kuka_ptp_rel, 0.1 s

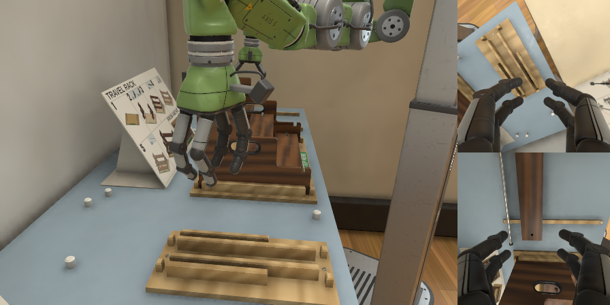R joints -17 3 63 41 135 130 -61, 556 -45 182, 6 5 -100, -85 -52 -7, 82, tips 18 -49 146, 18 49 146, -18 49 147, -18 -49 147. L joints 91 24 58 26 127 139 -54, 76 741 245, 0 0 -100, 1 100 0, 36, tips 18 26 146, 18 -26 147, -18 -26 147, -18 26 147. Torso joints 752. Base. Camera -222 1093 458, 56 -73 -38, -79 -61 0

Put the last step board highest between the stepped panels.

R: PTP_REL {A1 1.93, A2 3.78, A3 -4.10, A4 -2.27, A5 1.70, A6 -2.75, A7 -0.30}
R: GRIP(82.7)
